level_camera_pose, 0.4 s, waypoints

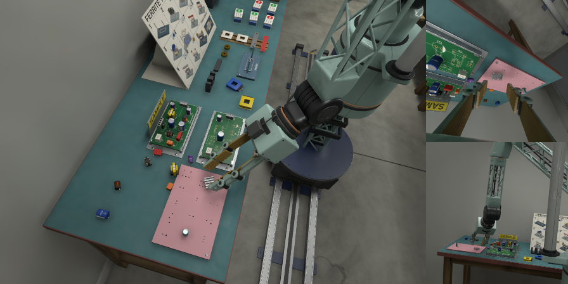R 57 705 352, -66 71 -23, 21 -12 -97, 60. Base. Camera 772, 6 84 55, 100 -7 0
R514676338434571477521488403060 B500500500

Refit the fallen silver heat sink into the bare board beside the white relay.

R515679337417552480524500403060
